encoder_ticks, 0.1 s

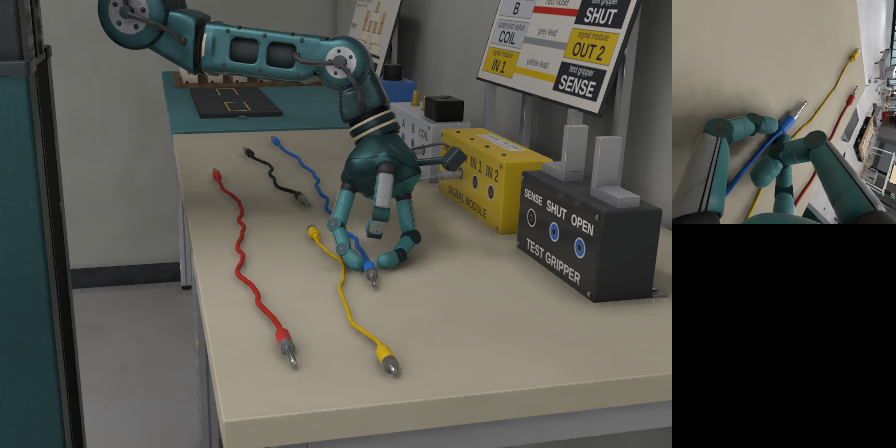R joints 23 -9 93 -11 -57 127, 303 -219 837, -24 -62 -75, -86 -23 46, 21, tips 0 -17 145, -19 -11 99, -16 9 152. Torso joints 811. Base. Camera 65 -1067 1145, 21 93 -29, 98 -22 1
2308,1943,3112,1922,1404,3497,21,0,-17,145,-19,-11,99,-16,9,152,811,0,0,2048

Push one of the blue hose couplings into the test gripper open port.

2310,1944,3107,1924,1409,3496,17,0,-10,147,-18,-11,99,-14,8,154,811,0,0,2048
